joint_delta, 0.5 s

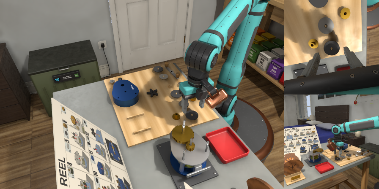R joints -32 -19 122 0 77 -58, 395 210 915, 0 0 -100, -100 0 0, 64. Camera 750 708 1510, -22 -71 -66, -94 33 -4

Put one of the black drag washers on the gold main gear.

R502504519505475502500
